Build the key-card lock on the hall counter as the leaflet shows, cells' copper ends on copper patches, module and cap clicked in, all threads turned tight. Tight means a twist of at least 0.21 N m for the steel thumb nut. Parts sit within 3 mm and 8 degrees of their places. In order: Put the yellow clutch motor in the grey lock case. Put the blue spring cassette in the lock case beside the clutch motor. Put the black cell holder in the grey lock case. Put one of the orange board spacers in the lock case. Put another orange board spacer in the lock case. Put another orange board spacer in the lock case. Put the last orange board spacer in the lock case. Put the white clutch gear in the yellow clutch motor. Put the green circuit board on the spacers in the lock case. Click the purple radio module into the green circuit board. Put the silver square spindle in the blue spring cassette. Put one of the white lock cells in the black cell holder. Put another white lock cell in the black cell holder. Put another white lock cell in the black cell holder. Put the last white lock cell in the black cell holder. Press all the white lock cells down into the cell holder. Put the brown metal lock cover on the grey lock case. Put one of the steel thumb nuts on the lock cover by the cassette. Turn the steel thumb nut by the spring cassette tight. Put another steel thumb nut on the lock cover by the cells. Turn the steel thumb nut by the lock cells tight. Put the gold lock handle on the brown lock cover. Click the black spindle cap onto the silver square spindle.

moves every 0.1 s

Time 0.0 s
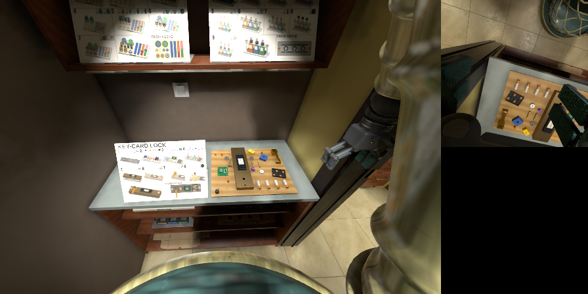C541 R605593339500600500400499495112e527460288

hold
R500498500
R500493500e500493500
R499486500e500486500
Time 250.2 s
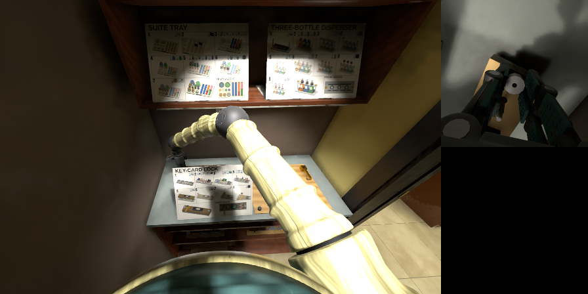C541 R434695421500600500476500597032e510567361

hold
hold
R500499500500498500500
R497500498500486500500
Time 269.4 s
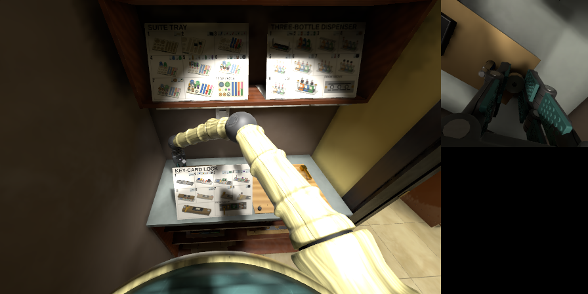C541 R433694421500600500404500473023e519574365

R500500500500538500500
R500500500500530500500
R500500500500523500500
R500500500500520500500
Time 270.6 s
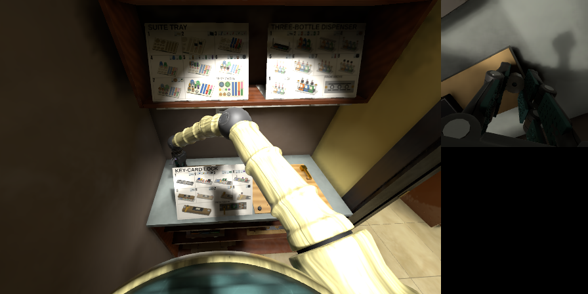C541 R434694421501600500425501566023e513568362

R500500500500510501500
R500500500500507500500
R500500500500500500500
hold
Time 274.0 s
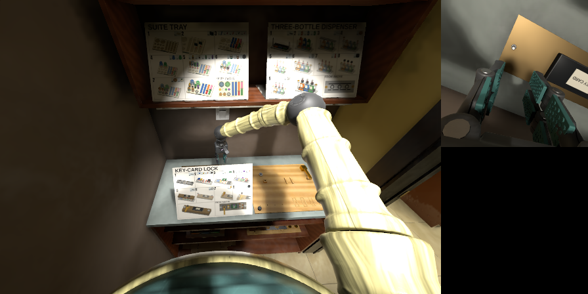C541 R504686435500600500404500474039e574558367

R560504501500471500500
R559505493500471500500e549503489
R558505487500472499500e550502486
R557505483500472499500e550500483
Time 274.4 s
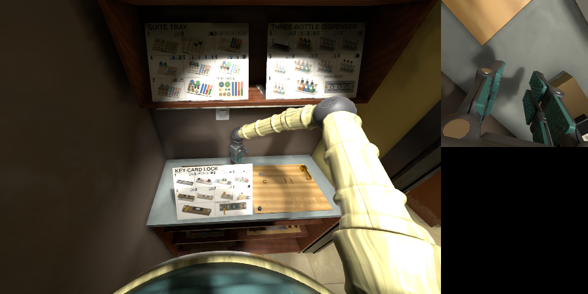C541 R530688433500600500424500435039e596559362

R556504481500472500500e548498481
R556504480500473500500e547498479
R555505479499473500500e546500477
R553504480499473500500e543503477
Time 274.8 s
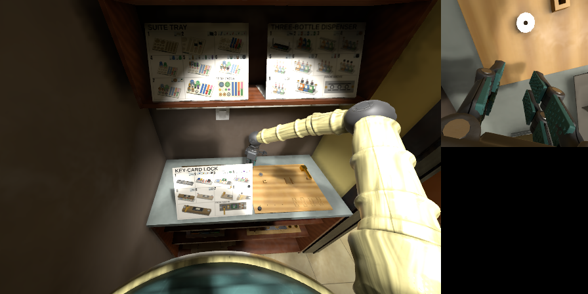C541 R555690425500600500457500410039e617559353

R548506482500476499500e540504476
R534511487500484499500e525507485
R518516493500491500500
R505512498
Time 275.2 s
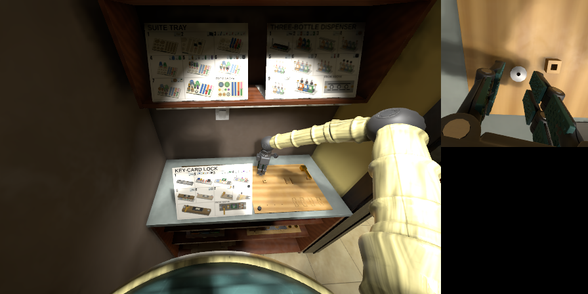C541 R570695419499600500482500402039e629562346

R500504499
R499499500500500499500
hold
R499500499
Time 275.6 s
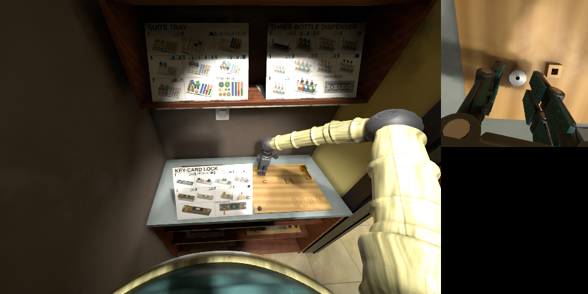C541 R570696419500600500483500401039e629562346

R499506497
R500512495
R500515496499500500500
R499513499
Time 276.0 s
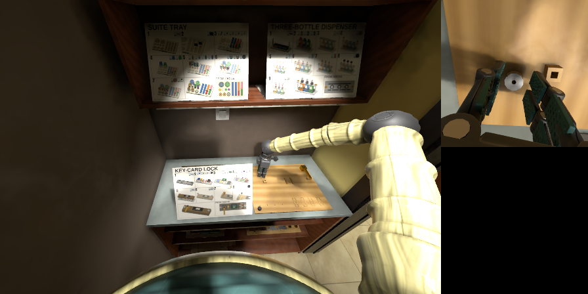C541 R571700418500600499483500401039e628564347

R499507500
hold
hold
hold
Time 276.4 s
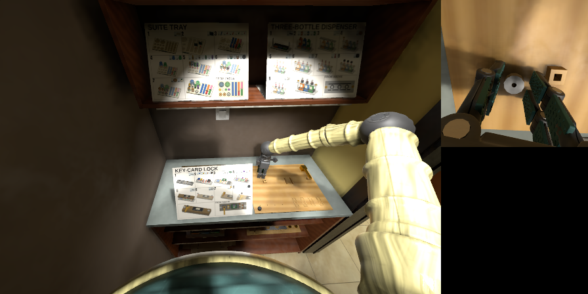C541 R570702418500600499483499401039e627565348

R500500500
hold
R500500500
R500500500
hold
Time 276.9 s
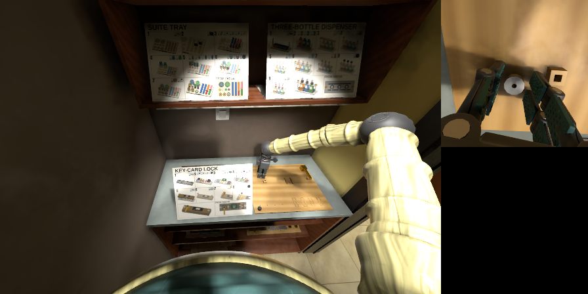C541 R571703418500600499483499402039e627565348

hold
hold
R499499500500500500476
hold
hold
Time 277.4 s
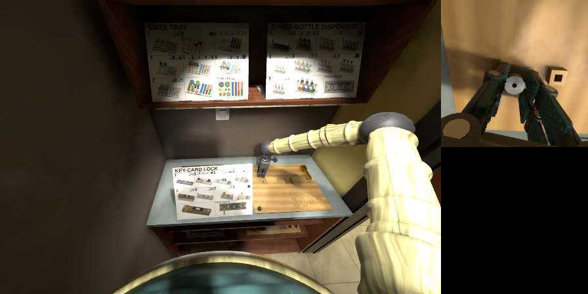C541 R571703418500600499483499402024e627565348

R500500499
hold
hold
hold
R498487500500498500500e504496497
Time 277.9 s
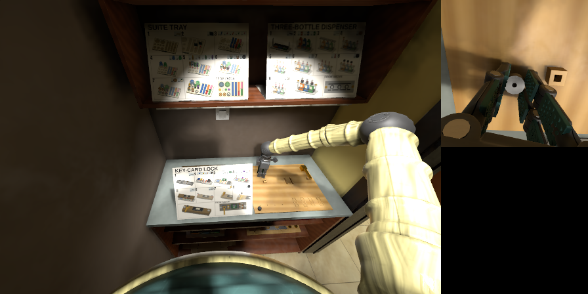C541 R571702417500600499483499401023e627565348

R495476501500495500500
R485477504500485500500
R475486507500475499500
R470492509500470499500e484503511
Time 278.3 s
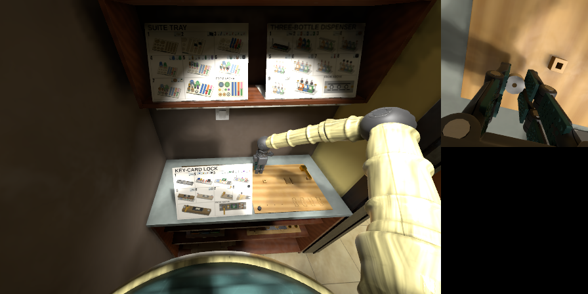C541 R563694420501600499511499401023e625561349

R469495510500469500500e485505510
R471495509500469500500e483505511
R471495509501469500500e483503510
R469496507501468501500e483504510
